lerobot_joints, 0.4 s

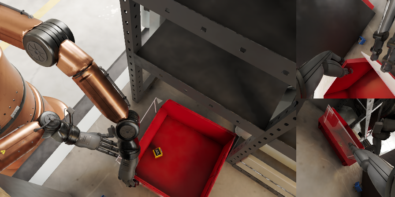R joints 6 94 36 93 -163 59 111, 510 143 632, 27 9 -96, 90 32 28, 22, tips 46 87 63, 22 118 84, 4 126 90, -15 122 82. L joints 9 77 0 53 32 32 -119, 669 120 672, 30 8 -95, -25 97 0, 2, tips 12 -32 105, 18 -44 106, 3 -48 105, -11 -48 103. Torso joints 15. Camera 780 47 1554, -24 34 -91, 82 58 0
{"right_j1.pos": 5.9, "right_j2.pos": 94.0, "right_j3.pos": 35.8, "right_j4.pos": 93.5, "right_j5.pos": -163.2, "right_j6.pos": 59.3, "right_j7.pos": 110.8, "right_grip.pos": 27, "right_thumb_x.pos": 46.3, "right_thumb_y.pos": 87.3, "right_thumb_z.pos": 62.6, "right_index_x.pos": 22.2, "right_index_y.pos": 118.4, "right_index_z.pos": 84.2, "right_middle_x.pos": 4.1, "right_middle_y.pos": 125.8, "right_middle_z.pos": 89.6, "right_ring_x.pos": -14.8, "right_ring_y.pos": 121.6, "right_ring_z.pos": 82.0, "left_j1.pos": 8.5, "left_j2.pos": 77.1, "left_j3.pos": 0.0, "left_j4.pos": 52.9, "left_j5.pos": 31.7, "left_j6.pos": 32.1, "left_j7.pos": -118.8, "left_grip.pos": 2, "left_thumb_x.pos": 12.4, "left_thumb_y.pos": -31.6, "left_thumb_z.pos": 105.4, "left_index_x.pos": 17.9, "left_index_y.pos": -44.0, "left_index_z.pos": 106.0, "left_middle_x.pos": 3.3, "left_middle_y.pos": -47.6, "left_middle_z.pos": 105.1, "left_ring_x.pos": -11.0, "left_ring_y.pos": -48.2, "left_ring_z.pos": 103.0, "t1.pos": 15.0}

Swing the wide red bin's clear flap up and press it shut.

{"right_j1.pos": 6.0, "right_j2.pos": 93.6, "right_j3.pos": 35.7, "right_j4.pos": 91.7, "right_j5.pos": -162.9, "right_j6.pos": 57.5, "right_j7.pos": 110.1, "right_grip.pos": 28, "right_thumb_x.pos": 46.3, "right_thumb_y.pos": 86.8, "right_thumb_z.pos": 62.5, "right_index_x.pos": 22.5, "right_index_y.pos": 119.9, "right_index_z.pos": 81.3, "right_middle_x.pos": 4.0, "right_middle_y.pos": 128.5, "right_middle_z.pos": 85.8, "right_ring_x.pos": -14.9, "right_ring_y.pos": 122.0, "right_ring_z.pos": 81.6, "left_j1.pos": 8.6, "left_j2.pos": 77.2, "left_j3.pos": 0.0, "left_j4.pos": 52.8, "left_j5.pos": 31.7, "left_j6.pos": 32.2, "left_j7.pos": -118.8, "left_grip.pos": 0, "left_thumb_x.pos": 19.0, "left_thumb_y.pos": -71.4, "left_thumb_z.pos": 78.0, "left_index_x.pos": 15.5, "left_index_y.pos": -20.7, "left_index_z.pos": 92.2, "left_middle_x.pos": 4.3, "left_middle_y.pos": -33.6, "left_middle_z.pos": 99.1, "left_ring_x.pos": -9.2, "left_ring_y.pos": -39.2, "left_ring_z.pos": 99.8, "t1.pos": 14.9}
